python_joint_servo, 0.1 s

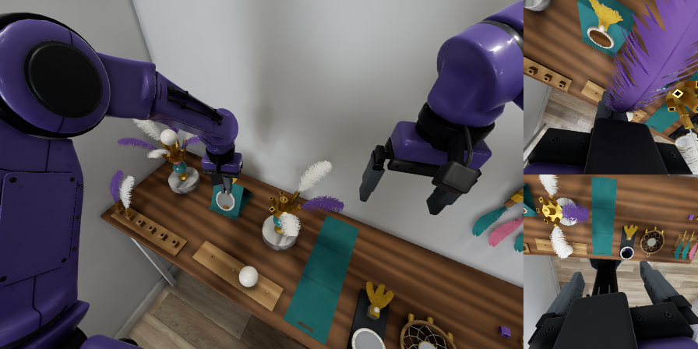R joints 150 39 60 110 100 108 -157, 401 -139 447, 0 0 -100, 0 -100 0, 94. L joints 143 3 6 99 4 -53 29, 521 224 226, -1 1 -100, 8 -100 -1, 5. Torso joints 824. Base. Camera 128 19 740, 66 17 -73, 24 -97 0
right.servo_j([2.618, 0.684, 1.044, 1.914, 1.750, 1.887, -2.740])
right.gripper.move(0.094)
left.servo_j([2.488, 0.059, 0.110, 1.721, 0.072, -0.921, 0.501])
left.gripper.move(0.005)
torso.move(0.824)
base.move(0.000, 0.000, 0.000)

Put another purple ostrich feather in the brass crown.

left.servo_j([2.364, -0.062, 0.194, 1.465, 0.232, -1.144, 0.714])
